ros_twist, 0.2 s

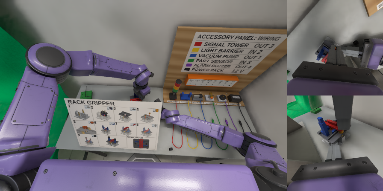R 454 15 871, 47 77 -42, 85 -52 0, 0. L 497 22 925, 0 0 -100, -75 -66 0, 6. Base. Head 1 58. Camera 119 1 1538, 54 1 -84, 3 -100 0

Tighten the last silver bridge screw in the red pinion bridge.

right_twist: {linear: {x: 0.000, y: 0.000, z: 0.000}, angular: {x: 0.00, y: 0.00, z: 0.00}}
right_gripper: {position: 0.000}
left_twist: {linear: {x: -0.018, y: -0.005, z: 0.000}, angular: {x: -0.04, y: -0.01, z: -2.13}}
left_gripper: {position: 0.000}
cmd_vel: {linear: {x: 0.000, y: 0.000}, angular: {z: 0.00}}
head: {pan: 0.00, tilt: 0.00}
